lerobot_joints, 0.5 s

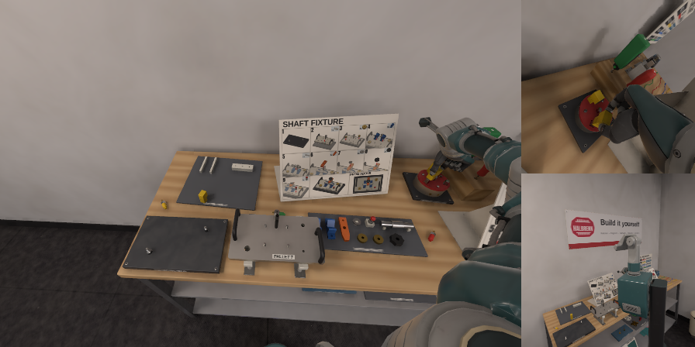R joints 84 77 -114 43 73 -51 72, 400 -800 118, -1 0 -100, 2 -100 0, 12, tips 15 27 124, 16 65 125, 6 45 63, -10 43 56, -22 42 51. Torso joints 823. Base. Head -20 47. Camera 127 -35 664, 64 -23 -73, -34 -94 0
{"j1.pos": 84.2, "j2.pos": 76.6, "j3.pos": -114.3, "j4.pos": 43.2, "j5.pos": 73.3, "j6.pos": -51.1, "j7.pos": 71.7, "grip.pos": 13, "thumb_x.pos": 15.2, "thumb_y.pos": 27.4, "thumb_z.pos": 124.0, "index_x.pos": 15.6, "index_y.pos": 64.8, "index_z.pos": 125.1, "middle_x.pos": 6.1, "middle_y.pos": 44.8, "middle_z.pos": 62.8, "ring_x.pos": -10.0, "ring_y.pos": 43.2, "ring_z.pos": 55.6, "little_x.pos": -21.7, "little_y.pos": 41.8, "little_z.pos": 51.0, "t1.pos": 822.6, "forward.pos": 0.0, "left.pos": 0.0, "turn_left.pos": 0.0, "pan.pos": -20.0, "tilt.pos": 47.0}

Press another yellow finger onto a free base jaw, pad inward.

{"j1.pos": 82.9, "j2.pos": 75.9, "j3.pos": -114.3, "j4.pos": 42.1, "j5.pos": 74.3, "j6.pos": -50.4, "j7.pos": 71.8, "grip.pos": 0, "thumb_x.pos": 16.3, "thumb_y.pos": 46.3, "thumb_z.pos": 118.1, "index_x.pos": 18.5, "index_y.pos": 46.3, "index_z.pos": 118.9, "middle_x.pos": 6.0, "middle_y.pos": 44.9, "middle_z.pos": 62.8, "ring_x.pos": -10.1, "ring_y.pos": 43.5, "ring_z.pos": 55.3, "little_x.pos": -21.3, "little_y.pos": 41.7, "little_z.pos": 51.1, "t1.pos": 822.6, "forward.pos": 0.0, "left.pos": -0.1, "turn_left.pos": 0.0, "pan.pos": -19.9, "tilt.pos": 47.0}
